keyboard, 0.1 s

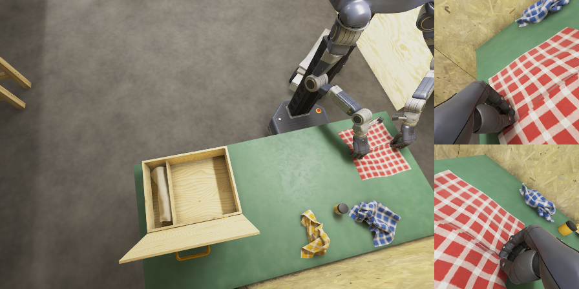R 756 1195 454, 9 100 0, 24 -2 -97, 0, tips 16 45 122, 23 57 125, 4 56 124, -12 53 122, -28 55 109. L 969 1194 503, -8 100 -4, -24 2 97, 0, tips 15 -44 125, 22 -54 127, 4 -51 125, -13 -47 122, -28 -49 109. Base. Camera 2060, 0 92 39, 100 0 0

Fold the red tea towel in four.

R> little 0 -2 0 L> thumb 1 -1 1 index 0 -2 0 middle 0 -2 0
